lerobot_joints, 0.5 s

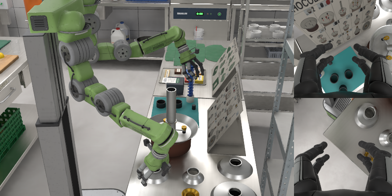R joints 47 8 69 17 123 149 38, 378 -493 177, -19 28 -94, 82 58 1, 75, tips 18 -45 147, 18 45 147, -18 45 146, -18 -45 147. L joints 10 -5 81 32 58 -104 75, 639 187 281, 42 -36 -83, -66 -75 0, 49, tips 19 33 146, 18 -33 147, -18 -33 147, -18 33 147. Torso joints 817. Base. Camera 368 -1615 1149, 0 87 -48, 100 -1 -3
{"right_j1.pos": 46.8, "right_j2.pos": 7.6, "right_j3.pos": 69.0, "right_j4.pos": 16.9, "right_j5.pos": 122.9, "right_j6.pos": 148.6, "right_j7.pos": 37.9, "right_grip.pos": 59, "right_thumb_x.pos": 18.5, "right_thumb_y.pos": -45.2, "right_thumb_z.pos": 146.8, "right_index_x.pos": 18.4, "right_index_y.pos": 45.5, "right_index_z.pos": 146.8, "right_middle_x.pos": -18.4, "right_middle_y.pos": 45.3, "right_middle_z.pos": 146.4, "right_ring_x.pos": -18.4, "right_ring_y.pos": -45.2, "right_ring_z.pos": 146.7, "left_j1.pos": 10.3, "left_j2.pos": -4.7, "left_j3.pos": 80.8, "left_j4.pos": 32.2, "left_j5.pos": 58.4, "left_j6.pos": -104.0, "left_j7.pos": 74.6, "left_grip.pos": 39, "left_thumb_x.pos": 18.5, "left_thumb_y.pos": 32.6, "left_thumb_z.pos": 146.3, "left_index_x.pos": 18.4, "left_index_y.pos": -32.8, "left_index_z.pos": 146.9, "left_middle_x.pos": -18.4, "left_middle_y.pos": -32.7, "left_middle_z.pos": 146.5, "left_ring_x.pos": -18.4, "left_ring_y.pos": 32.8, "left_ring_z.pos": 146.5, "t1.pos": 816.8, "forward.pos": 0.0, "left.pos": 0.0, "turn_left.pos": 0.0}

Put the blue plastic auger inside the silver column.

{"right_j1.pos": 46.8, "right_j2.pos": 7.5, "right_j3.pos": 69.1, "right_j4.pos": 16.9, "right_j5.pos": 122.8, "right_j6.pos": 148.5, "right_j7.pos": 37.9, "right_grip.pos": 59, "right_thumb_x.pos": 18.2, "right_thumb_y.pos": -45.2, "right_thumb_z.pos": 146.7, "right_index_x.pos": 18.4, "right_index_y.pos": 45.2, "right_index_z.pos": 146.8, "right_middle_x.pos": -18.4, "right_middle_y.pos": 45.0, "right_middle_z.pos": 146.7, "right_ring_x.pos": -18.4, "right_ring_y.pos": -45.5, "right_ring_z.pos": 146.7, "left_j1.pos": 33.0, "left_j2.pos": 6.5, "left_j3.pos": 70.9, "left_j4.pos": 25.7, "left_j5.pos": 85.7, "left_j6.pos": -106.1, "left_j7.pos": 51.8, "left_grip.pos": 39, "left_thumb_x.pos": 18.5, "left_thumb_y.pos": 32.7, "left_thumb_z.pos": 146.3, "left_index_x.pos": 18.4, "left_index_y.pos": -32.9, "left_index_z.pos": 146.8, "left_middle_x.pos": -18.4, "left_middle_y.pos": -33.4, "left_middle_z.pos": 146.4, "left_ring_x.pos": -18.4, "left_ring_y.pos": 32.9, "left_ring_z.pos": 146.5, "t1.pos": 816.8, "forward.pos": -0.1, "left.pos": 0.0, "turn_left.pos": 0.0}
